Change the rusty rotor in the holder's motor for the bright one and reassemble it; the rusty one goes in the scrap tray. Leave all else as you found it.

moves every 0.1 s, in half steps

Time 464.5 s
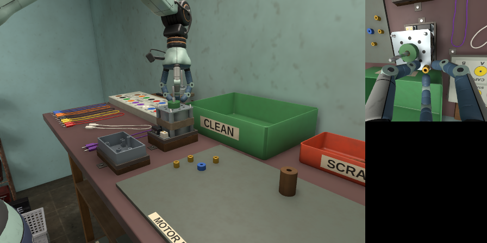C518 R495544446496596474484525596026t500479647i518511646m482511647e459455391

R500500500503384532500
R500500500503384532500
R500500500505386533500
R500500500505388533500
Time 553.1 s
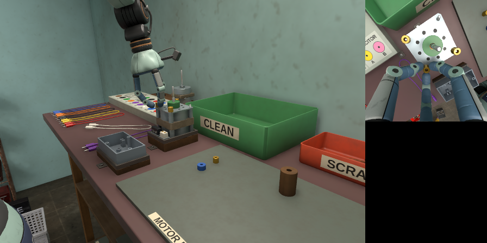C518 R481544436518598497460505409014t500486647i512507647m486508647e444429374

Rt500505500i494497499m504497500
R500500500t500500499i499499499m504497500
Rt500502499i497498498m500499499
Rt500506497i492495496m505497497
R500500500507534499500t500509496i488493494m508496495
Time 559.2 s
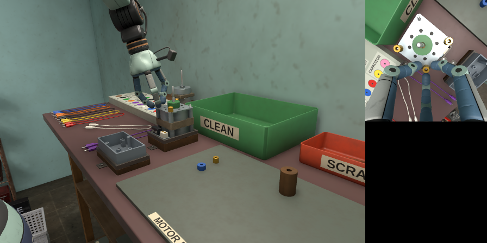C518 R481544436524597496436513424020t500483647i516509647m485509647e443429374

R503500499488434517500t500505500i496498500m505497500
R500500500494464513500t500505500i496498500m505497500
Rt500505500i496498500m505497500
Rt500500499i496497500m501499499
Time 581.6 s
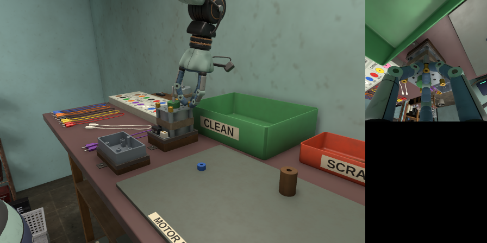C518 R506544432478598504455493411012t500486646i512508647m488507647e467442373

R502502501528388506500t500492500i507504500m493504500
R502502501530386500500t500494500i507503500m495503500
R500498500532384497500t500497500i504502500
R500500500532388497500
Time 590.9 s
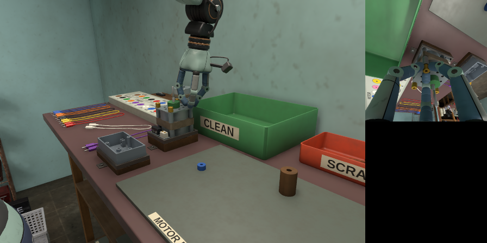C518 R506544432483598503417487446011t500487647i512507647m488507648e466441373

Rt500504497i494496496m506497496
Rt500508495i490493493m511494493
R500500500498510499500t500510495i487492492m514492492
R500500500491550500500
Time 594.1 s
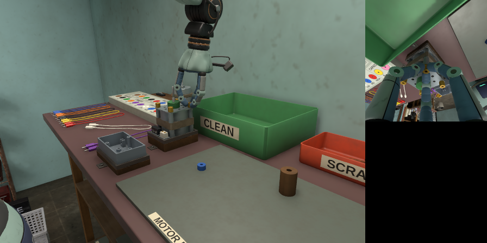C518 R506545432483599503445493417008t500488646i510505646m488507647e466441373

R497498501501502507500t500499500i501501500m499501500
R500500500513452510500t500497500i502502500m497502500
R500500500523408512500t500495500i503503500m495503500
R500502500527388508500t500492500i506505500m494504500
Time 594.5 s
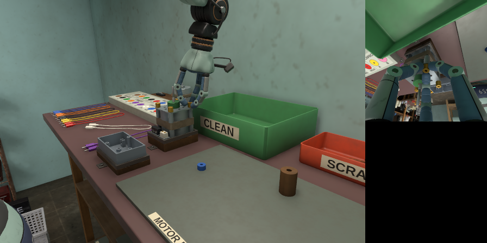C518 R506544432476597504472497404015t500485646i513507646m486508647e468443373

R500502500530384500500i507505500m495503500
R500500500532388497500t500496500i505503500m497501500
R500498500532386497500t500499500i502501500m499500500
R501498498530386496500
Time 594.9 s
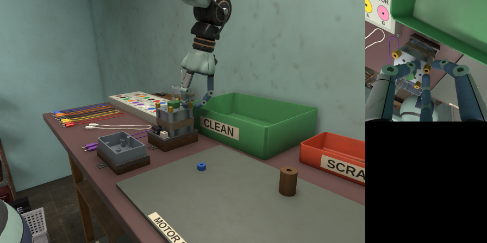C518 R505544432474596504555519419027t500479646i519511646m482510647e469444374

R500500500530388496500
R500500500532388497500
R500500500532384497500
R502500501532384497500
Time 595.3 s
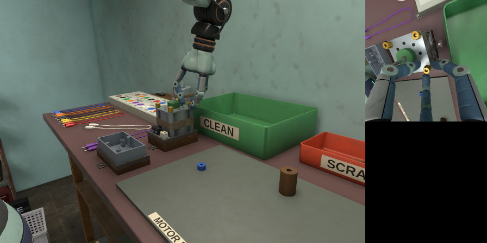C518 R506544432474596505596526492027t500479646i519511646m482510647e469444373

R500500500530384496500
R500500500530386496500
R500500500532386497500
R500500500532388497500
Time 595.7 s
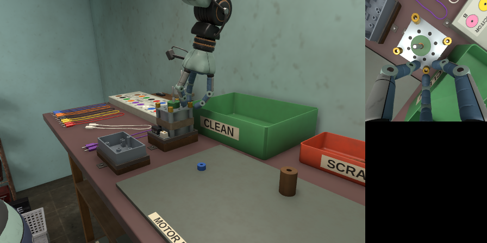C518 R506544432474596505568515572027t500479646i519511646m482510647e469444373

R500500500530386496500
R500500500530388496500
R500500500530386496500
R500500500532384497500
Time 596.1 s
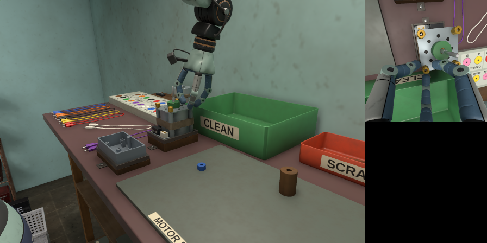C518 R506544432473596504490493599027t500479646i519511646m482510647e469444373

R500500500532386497500
R500500500532386497500
R500500500531386494500
R500500500531386494500
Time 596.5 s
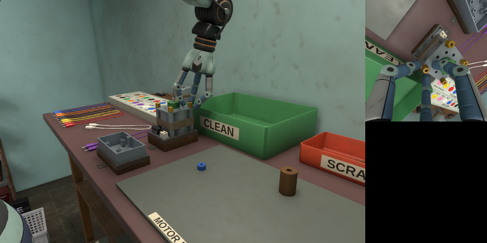C518 R506544432473596504419475554026t500479646i518511646m482510647e469444373

R500500500530386496500t500505500i496498500m505497500
R500500500529386493500
R497500501527390488500m505497500
R497498501520412485500t500505500i496498500m505497499
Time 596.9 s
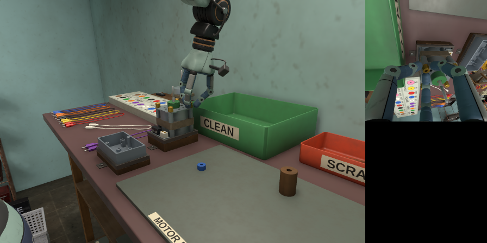C518 R506544432476597504407478470018t500483646i515509646m486508647e468443373

R497500501509442484500t500505500i496498500m505497499
R500500500504470491500i496498500m505497500
R500500500502490496500t500501500i496497500m500501500
Rt500501499i499499499m502499499
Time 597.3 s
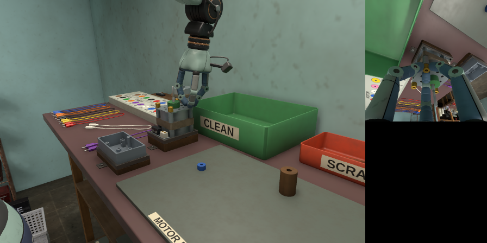C518 R505544432483598503418487445011t500486647i512507647m489506647e466441373

Rt500505498i495496497m507496496
R500500500497510501500t500508496i492495495m511494494
R500500500491550500500
R500500500484592502500m509495495
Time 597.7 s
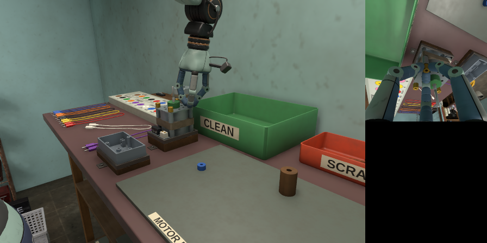C518 R505545432483598502410485459009t500488646i511507646m490506646e466441373

R501498498481610503500i492495495m509494495
R501500498480618502500t500508497i490495495m510493494
R499500497480618502500t500509496i489494494m511492493
R499498497480618502500i488494493
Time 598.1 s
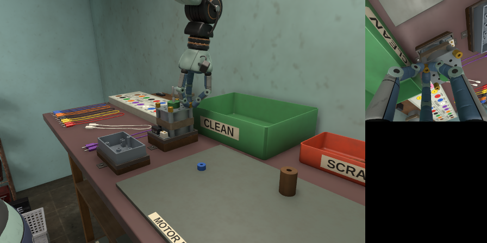C518 R506545432483599503411483542009t500488646i512506646m490506646e466441373

R499500497479616504500
R498500499481618505500
R498498499481618503500
R496498498480616502500
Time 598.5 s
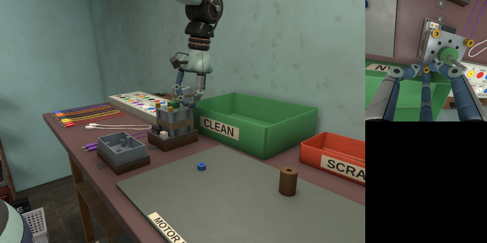C518 R506545432483598504477493597008t500488646i512506646m490505646e466441373

R496498498479614504500
R498498499481616505500
R496498498481616503500
R496498500480614502500
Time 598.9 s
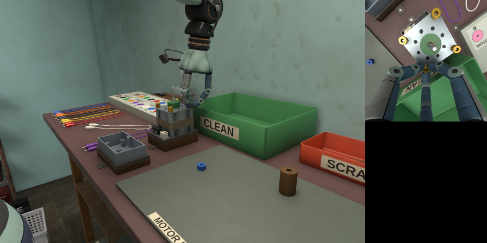C518 R506545432483599503559507580008t500488647i511506646m490505646e466441373

R497500501483596504500
R497500501488578503500
R497498501488570502500
R497498501488568502500
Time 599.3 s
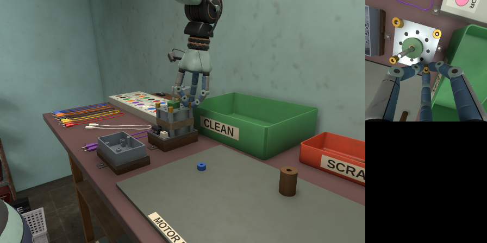C518 R506545432483599503594515529008t500488647i511506646m490505646e465441373

R497498501488568502500
R497500501488568502500
R497500503488568502500i488496494m510492494
R498498504488568502500
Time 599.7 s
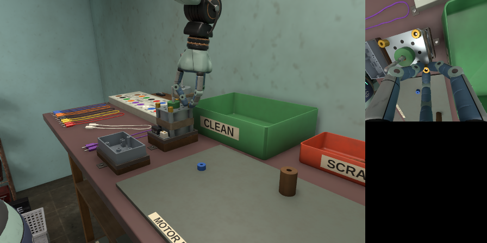C518 R505545432484599503596516478008t500488647i512506646m491506646e465441373

R499498502490568502500
R499500502490568502500
R499500502488568501500t500508496i489498495m507491495
R499500502488566501500t500506497i490501496m505491496
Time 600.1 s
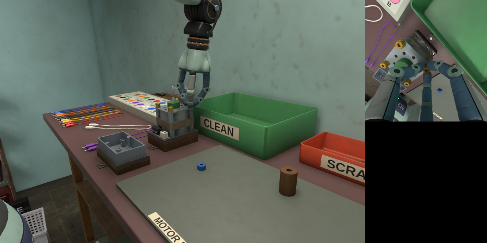C518 R505544432484599503573514433008t500488646i512504646m491508646e465441373

R500500500488566501500i490502496m504489496
R500500500488566501500t500506497i489503496m505488495
R498500499490550502500
R497500501495532502500m505487495
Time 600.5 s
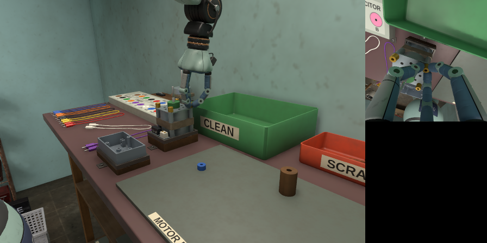C518 R505544432483599502536508407009t500487646i510507646m492508646e466441373

R500500500500498500500t500509496i490498496m505486495
R500500500503486499500
Ri491498496m505487494
Ri492497496
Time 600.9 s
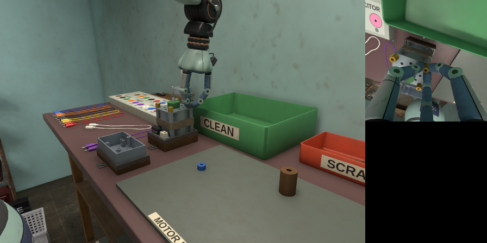C518 R505544432483599502538509408008t500487647i510508646m492507646e465441373

hold
Rt500508496i493497497m505490495
R499500502501500503500t500503499i497499499m502495499
R500500500501500507500t500499500i500501500m499500500
R502500501502500512500t500497500i502502500m497501500
R502500501503500514500t500495500i504503500m496502500
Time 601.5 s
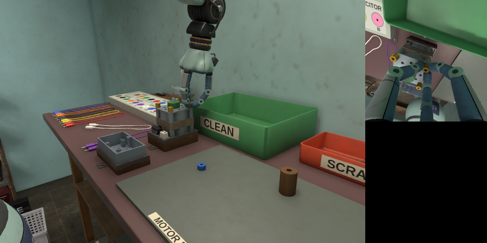C518 R506544432479598503537511408012t500486647i511508646m490509647e467442373

R508472492502498510500t500489500i510505500m489505500
R516436483503492503500t500491500i511504500m489504500
R515452456505476493500i507502500m492502500
R507502429507456488500
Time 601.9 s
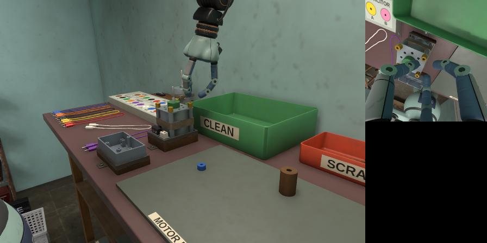C518 R508536427476597504545515412032t500476647i521512646m480512646e467439369

R503536414508446486500
R503546412509444484500
R503548414506446485500
R501548413505444485500t500501500
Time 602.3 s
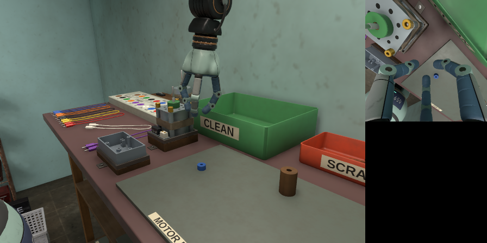C518 R509545408486599503577513438033t500475647i521512646m480512646e465432361

R501548413502444486500
R502548416500446485500
R501550422499450487500
R500548435500456489500
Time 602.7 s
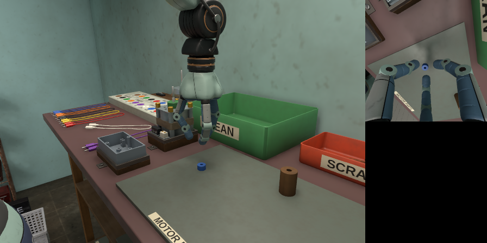C518 R510556390497600501596503473032t500476647i521512646m480512646e464429356

R501544457499470493500
R502536481
R500524496498496499500
hold
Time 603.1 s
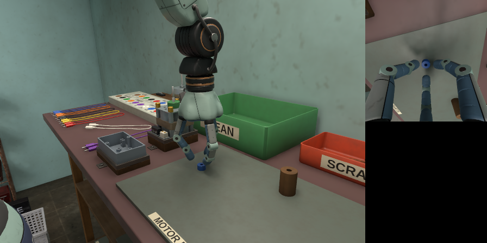C518 R510564384500600500599500487032t500476647i521512646m480512646e467431356

hold
hold
hold
R500508500
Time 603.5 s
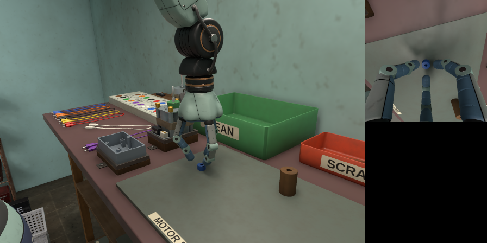C518 R510564384500600500599500487032t500476647i521512646m480512646e467431356

R499518497t500505500i497498501m504497500
R499522497
R500522500t500506500i496498500
R500514500t500505500i495497500m504498500
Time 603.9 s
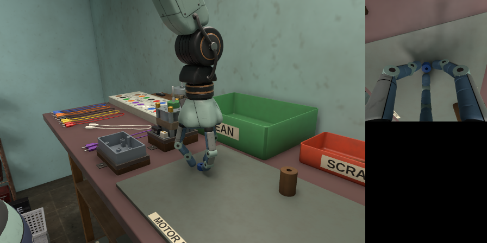C518 R510568384500600499599500487024t500481647i519511647m483510646e470433357

Rt500505500i495497500m504498500
Rt500505500m504498500
Rt500505500i495497500m504498500
Rt500502499i497498499m503498499
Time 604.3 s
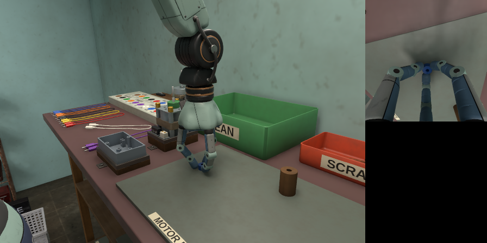C518 R510569384500600500599500487016t500486648i515509648m486509647e470434358

Rt500505497i492495496m507496496
Rt500508495i489493493m511493493
Rt500509495i488493493
R500496500i489494494
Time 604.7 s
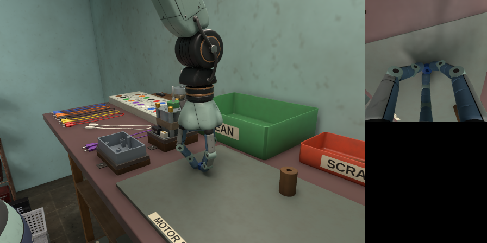C518 R510569384500600500599500487014t500487646i514508647m486507646e470434358

R500484500m510495495
R499466502
R496442509
R493424521
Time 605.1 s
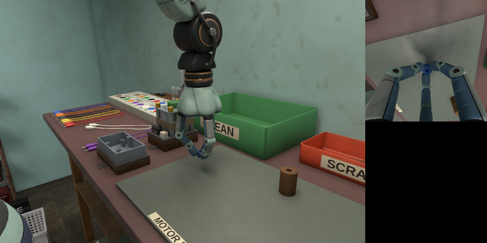C518 R509559385500600500599500487014t500487646i514508647m486507646e466430355

R486426546
R478434571
R473442582500500500500
R473442586
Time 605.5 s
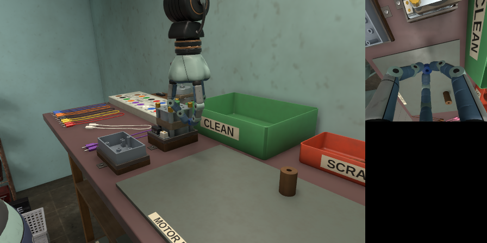C518 R504545401500600500599499487014t500487646i514508647m486507646e457425356

R474444585
R474444585
R473442586
R471442586
